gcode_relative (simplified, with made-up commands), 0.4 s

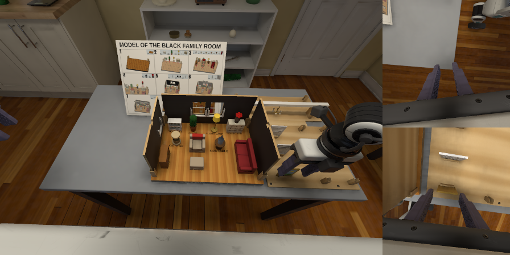R 338 -312 74, 3 0 -100, 0 -100 0, 63. L 330 410 286, 0 0 -100, -97 -23 0, 30. Base. Head 2 54. Camera 143 2 564, 59 2 -81, 3 -100 0

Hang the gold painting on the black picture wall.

T1 G91 G1 X0.1 Y-0.1 Z-6.6 A0.0 B0.0 C0.0 S45.4
